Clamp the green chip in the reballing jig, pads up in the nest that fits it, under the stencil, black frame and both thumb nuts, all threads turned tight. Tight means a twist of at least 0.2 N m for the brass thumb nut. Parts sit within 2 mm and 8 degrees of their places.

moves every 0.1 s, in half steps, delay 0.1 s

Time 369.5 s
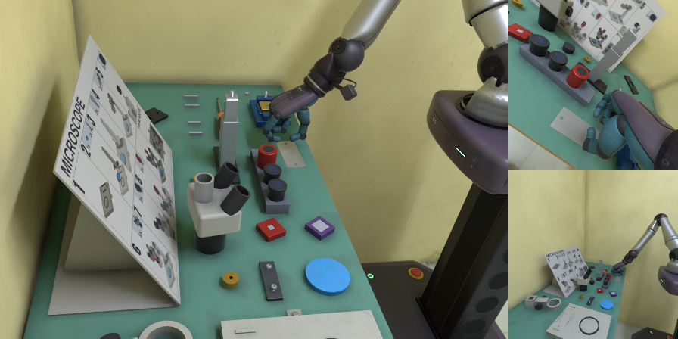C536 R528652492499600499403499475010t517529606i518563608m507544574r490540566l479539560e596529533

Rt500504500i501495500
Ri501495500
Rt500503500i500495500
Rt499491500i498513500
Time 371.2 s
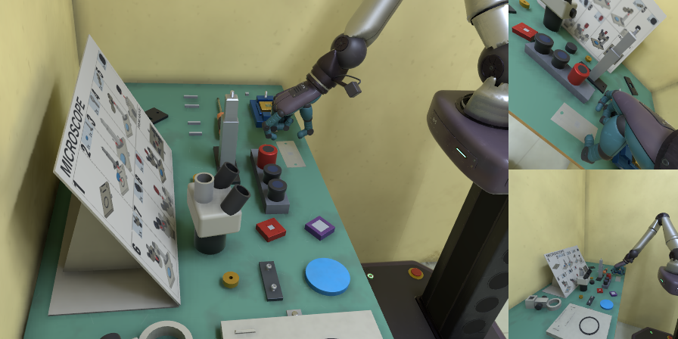C536 R532653494499600501405499470032t516515608i516579609m507544574r490540566l479539560e599529535

hold
R504508501502498501500
hold
hold
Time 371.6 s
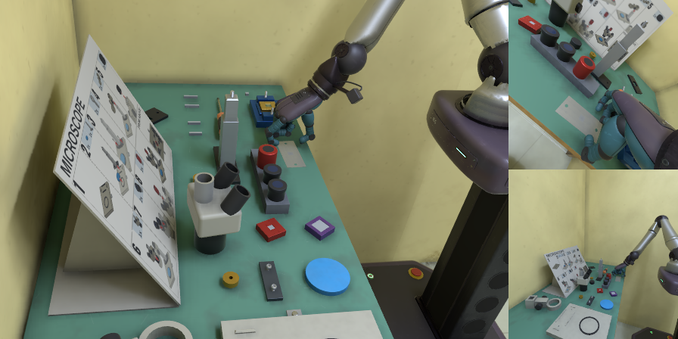C536 R533656494499600501405500468032t516515608i516579609m507544574r490540566l479539560e599532537

R500500500500500500500
R500504500
R500514500
R503520500
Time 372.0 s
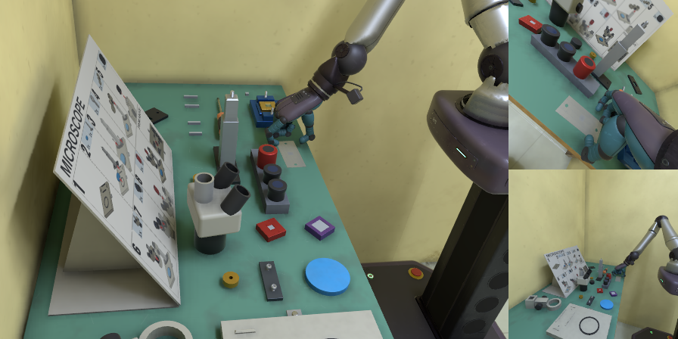C536 R532656495499600501405500468032t516515608i516579609m507544574r490540566l479539560e598533537

R503524500
R503520500
R501514498
R501510498
